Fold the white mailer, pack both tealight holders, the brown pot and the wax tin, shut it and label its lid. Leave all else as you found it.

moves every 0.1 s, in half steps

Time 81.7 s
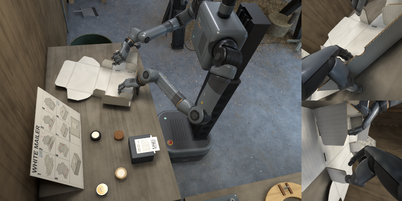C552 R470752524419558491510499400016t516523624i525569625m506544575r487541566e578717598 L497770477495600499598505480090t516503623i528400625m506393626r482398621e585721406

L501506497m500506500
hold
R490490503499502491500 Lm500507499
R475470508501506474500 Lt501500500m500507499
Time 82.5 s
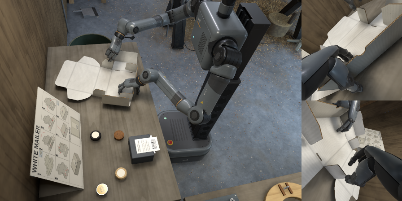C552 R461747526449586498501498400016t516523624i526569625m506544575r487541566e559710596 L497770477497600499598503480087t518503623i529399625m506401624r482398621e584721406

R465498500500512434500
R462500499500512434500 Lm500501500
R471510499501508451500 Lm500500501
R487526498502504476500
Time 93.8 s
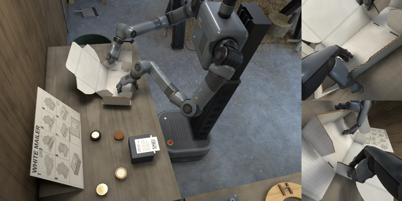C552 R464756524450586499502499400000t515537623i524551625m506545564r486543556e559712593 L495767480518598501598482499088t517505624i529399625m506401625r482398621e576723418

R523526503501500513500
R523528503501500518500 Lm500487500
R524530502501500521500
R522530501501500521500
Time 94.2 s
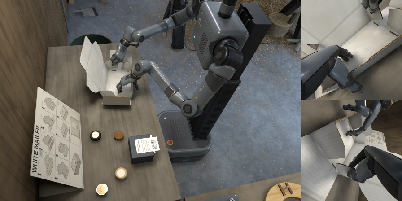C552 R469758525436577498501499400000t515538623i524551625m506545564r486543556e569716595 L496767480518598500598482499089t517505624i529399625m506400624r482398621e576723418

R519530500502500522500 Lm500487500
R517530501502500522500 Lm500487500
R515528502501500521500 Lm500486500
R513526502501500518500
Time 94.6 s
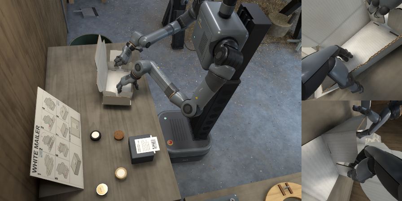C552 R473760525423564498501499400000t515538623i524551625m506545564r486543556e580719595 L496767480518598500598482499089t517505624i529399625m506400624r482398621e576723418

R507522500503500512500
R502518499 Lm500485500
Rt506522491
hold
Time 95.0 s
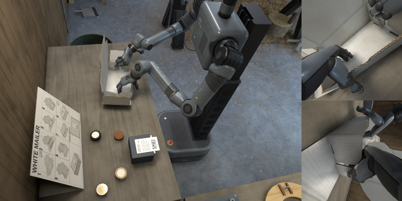C552 R474761525420560499501500400000t516538623i524551625m506545564r486543556e584720594 L496767480518598500598482499089t517505624i529399625m506400624r482398621e576723418

Lt500498500
R498514497499500503500 Lm500484500
R501518495501500513500 L503536493
R500524496502500515500 L504534495
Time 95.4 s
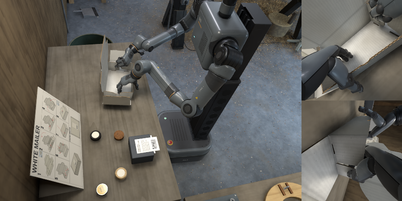C552 R474762524416554498501499400000t516537623i524551625m506545564r486543556e586721593 L496767480518598500598482499088t517504623i529399625m506399625r482398621e576723418

R498528497502500511500 L501532495m500484499
R495528499501500506500 L501532495
R490530499
R489530502
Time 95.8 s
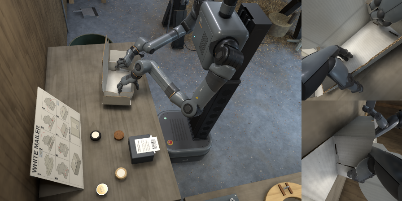C552 R474762524413549498501499400000t515537623i524550625m506545564r486543556e588723592 L496766480518598500598482500089t517503623i529399625m506397625r482398621e576723418

R488530500t504522491i498477488 L497532495
Lt500501500
Lt500504500
R489530502 Lm500488498
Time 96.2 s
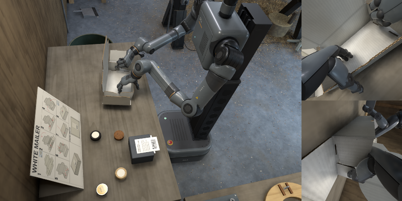C552 R474762524413549498501499400000t515537623i524550625m506545564r486543556e588723591 L496766480519598500598481500092t517506623i529399625m506397625r482398621e576723418

R492532502503500501500t504520492i498479489 Lt499504500m500488499
R493534504502502508500t504519493i498480490
R494536506502502511500t504518494i498481491 Lm500489499
R494540506503500510500i498482491
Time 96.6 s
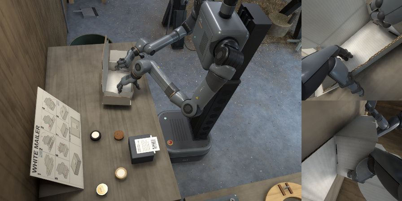C552 R474762524410544499501498400000t515536623i524550625m506545564r486543556e590724590 L496766480519598501598481499096t516510623i529399625m506396624r482398621e576723418

R494542506504500507500t504517494 Lt500498500m500490499
R494542506503500505500i499483492
Lt500498500m500491499
Lm500491500
Rt504517494i499484492
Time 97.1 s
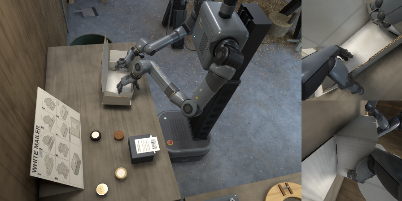C552 R474762524410545499500499400000t515536623i524549625m506545564r486543556e590724590 L496767480519598501598481499093t517508623i529399625m506397624r482398621e576723418

R493540504 L497528495500500481500
R492536502 L494524494500500472500m500491500
R492534502 L492524495501500467500m500492501e466488513
R492534502501498506500 L492524495500498465500
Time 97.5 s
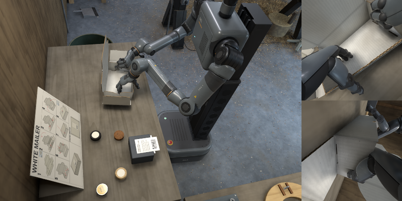C552 R474762524410545499500499400000t515536623i524550624m506545564r486543556e590724590 L496766480528596500596472499093t517508623i529399625m506397624r482398621e572722419

L494524494501498467500m500492501
R492538502502500508500 L494526494502500468500
R490542503502500511500 L497528495501500474500t500499501m500492501
R490546503502500511500
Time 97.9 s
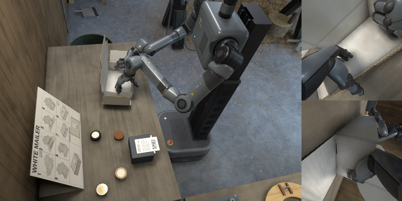C552 R474762523410543499501499400000t515536623i524549624m506545564r486543556e590724589 L495764480539592500592461499095t516510622i529399625m506397624r482398621e567720422

R491548505 Lm500493502
Lt501495501
hold
Lt501495501m500494501
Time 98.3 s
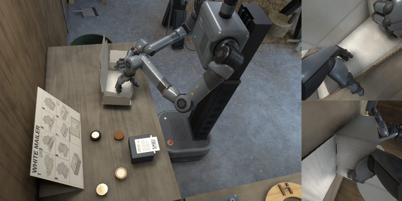C552 R474762523410543499501499400000t515536623i524549624m506545564r486543556e590724589 L495764480539592500592461499094t517508623i529399625m506397625r482398621e567720422

Lt501496501
R494542506502500503500 Lm500494501
R494532506503500493500 L502534496501498483500
R494522506502498487500
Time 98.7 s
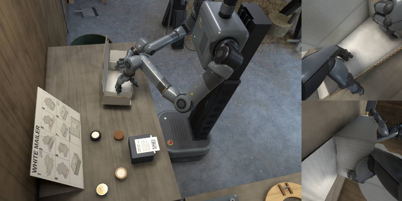C552 R474762523412548499500500400000t514536623i524550624m506545564r486543556e590724590 L494764480539592501592461499093t517508623i529399625m506398625r482398621e567720422

R495514503501498483500 L504534495t500496500m500494500
R495510503501500486500 Lt500495500
R497512502
Lt500497501
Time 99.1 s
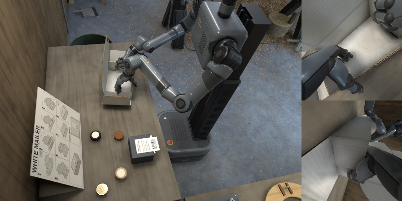C552 R474762524416554499501499400000t515536623i524550624m506545564r486543556e587722592 L494764480540592501592460499089t517504623i529399625m506400624r482398621e566720422

hold
Lm500492501
R497514499502500496500 Lt500496502i500504500m500501501r500502500
L506534494t500491502i500504501r501507500
L503534493t500482502i499508502m500505501
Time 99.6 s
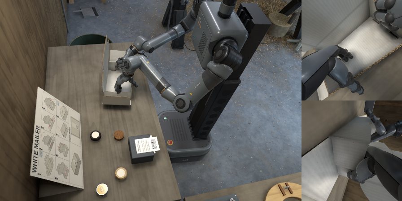C552 R474762524416554499501499400000t515536623i524550624m506545564r486543556e587722592 L493764480540592501592460499087t517505624i528403625m506401624r483402621e566720422

L501534495t501472501i499511502m500507501
L504536495t501474501i499511502
Lt501479500m500504500
R497516499502500499500 Lt500488501i500507501m500500501
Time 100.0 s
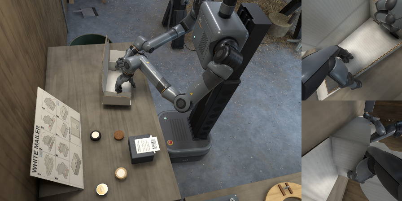C552 R474762524416554499501499400000t515536623i524550624m506545564r486543556e587722592 L493764480540592502592460499071t517493625i528404626m506407625r483405621e566720423

R496522500501500506500 Lt500495501i500504501m500497500
R496528500501500513500 Lt500499500i500502500m500496500
R496534500502500515500 Lt500501500i501500500
R493536500502500511500 Lm500498500
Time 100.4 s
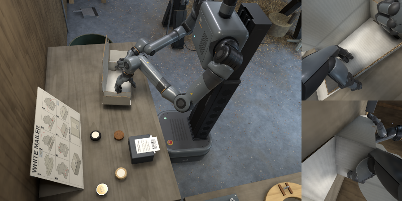C552 R474762524410544499501499400000t515536623i524550624m506545564r486543556e590723590 L493764480540592502592460499076t517497624i528404626m506405625r483405621e566720423

R494538501503500505500 Lt500501500i500499500m500497500
Lt500501500i500498500
R493538504 Lt500501500
R493538504502500503500
Rt504520492i498480490 L504532495t500498501i500498500
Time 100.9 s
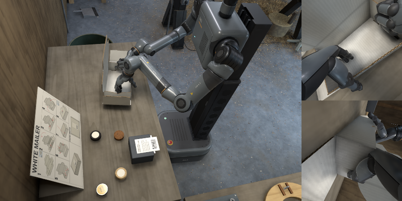C552 R474762523410544499501499400000t515536623i524550624m506545564r486543556e590723590 L493764480540592502592460499079t517500624i528405626m506404625r483405621e566720423

Rt505524490i498477487 L506516494t500501501i500497499m500497500r500499500
R493536504t505525490i498476487 L509496495497502488500t500505500i500496499m500496500r500496500
R493534504503500510500 L509480495497508499500t500508499i500496499m500496500r499494500
R495530503504500514500 L508464498500514512500
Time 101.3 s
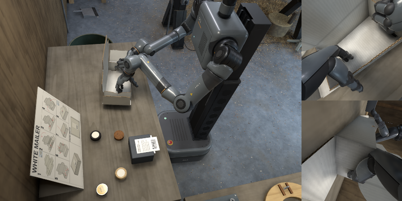C552 R474762523410544499501499400000t514536623i524549624m506545564r486543556e590724590 L495762480541591500591459497086t517504624i528403626m506400625r483401622e567720421

L510460501499518517500t500504499
L507460500500516519500
L503462498501512518500
R497534507 L502462496503508517500
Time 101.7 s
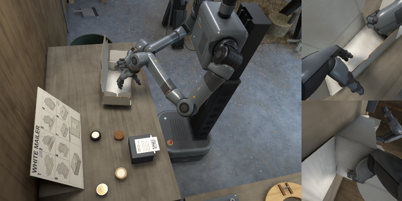C552 R474762523409542499501499400000t515536623i524549624m506545564r486543556e591724590 L498753479527596496595473486093t517508623i529399625m506398625r483399621e571720416

L502462496503508517500
L501464497502506515500
L499480498501504509500
hold
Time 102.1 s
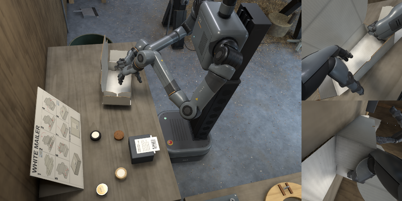C552 R474762523409542499501499400000t515536623i524549624m506545564r486543556e591724590 L498745478515599497597484482093t517508623i529399625m506398625r483399621e573719412

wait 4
L494504501
hold
hold
L496502500503504501500t500499500m500501500
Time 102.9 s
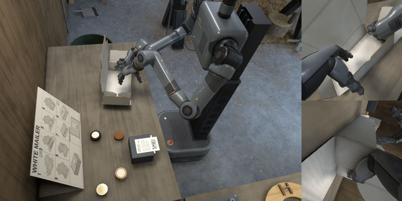C552 R474762523409542499501499400000t515536623i524549624m506545564r486543556e591724590 L498745479516599497597484482093t517508623i529399625m506398625r483399621e573719412

L492492491507526508500t500493500i500505500m500506500r500505500
L488482477509548515500t500488500i499510500m500512500r501510500
R497534507502500508500 L486476469512558521500t500488500i499510499m500512500r501511500
L485476467514560520500t500489500i499508499m500512500r501510499
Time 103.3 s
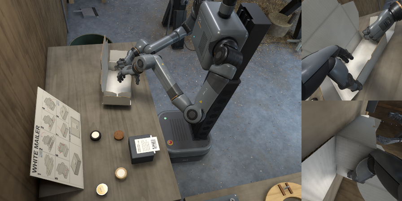C552 R474762523409542499501499400000t515536623i524549624m506545564r486543556e591724590 L497741475505600500588496453072t517497624i528408625m506409625r483408621e577716403

L483478464515562521500t500495500i499509500m500505500r501509500
L478478455518560522500t500495500i500505500m500505500r500504500
L465482435521548520500i500505500m500503500r500504500
L454486413526536519500t500494500i500502500m500502500
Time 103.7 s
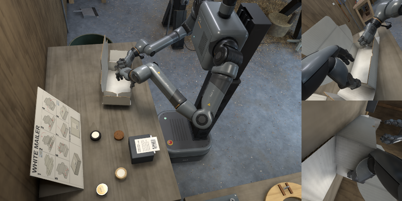C552 R474762523409542499501499400000t515536623i524549624m506545564r486543556e591724590 L492736465491599513560516422058t517490624i527416625m506416625r484415621e582706390

L447490401527528518500t500499500m500502500
L448496398526520517500t500494500i500504500m500503500
L457510398524514513500t500501500i500501500m500501500
L472528403520508509500
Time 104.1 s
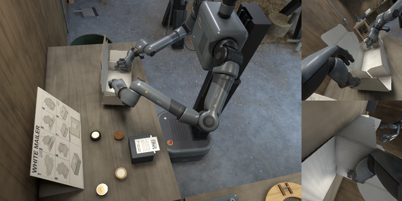C552 R474762523409542499501499400000t515536623i524549624m506545564r486543556e591724590 L483734445482592534543538418051t517486624i527419625m506418625r484417621e584703386

L484552412513504506500
L493572427508502505500i500499500
L496592458
L496598489
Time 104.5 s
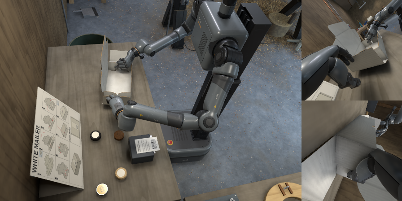C552 R474762523409542499501499400000t515536623i524549624m506545564r486543556e591724590 L481748429479589541540546421054t517488624i527418625m506418625r484417621e585707390

L495566503499500498500
hold
L497504502
hold
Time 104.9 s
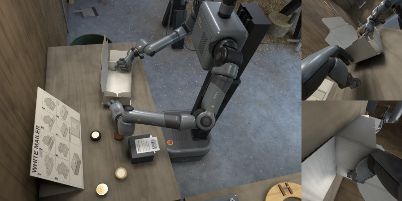C552 R474762523409542499501499400000t515536623i524549624m506545564r486543556e591724590 L481756429479589541540546421054t517489624i527418625m506418625r484417621e584710393

hold
hold
L494504525503500501500
L495506550507500503500
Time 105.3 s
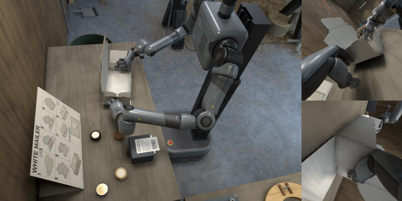C552 R474762523409542499501499400000t515536623i524549624m506545564r486543556e591724590 L481756433479588543539548421054t517489624i527418625m506418625r484417621e584710393

L495508561509500504500
L496504559509500504500
L497504560509500504500
L496502563508502505500i500498500
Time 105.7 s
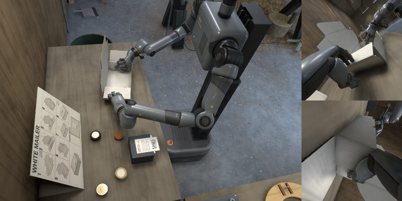C552 R474762523409542499501499400000t515536623i524549624m506545564r486543556e591724590 L481756445475584549538555425054t517489624i527418625m506418624r484417621e585714397

L492500561507508503500
L487496559505514501500
R496534505 L483494553504524500500
L481494549503530501500i500501500
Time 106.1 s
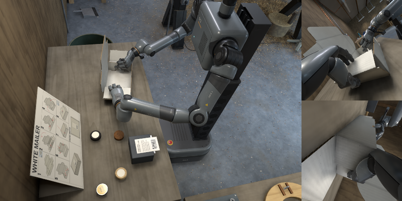C552 R474762523409542499501499400000t515536623i524549624m506545564r486543556e591724590 L479754457481581555526558423055t517489624i527417625m506418624r484417621e579716402

L480496540503530501500m500499500
L483500534502526499500
L481502530499526498500
L483504529499524498500t499499500
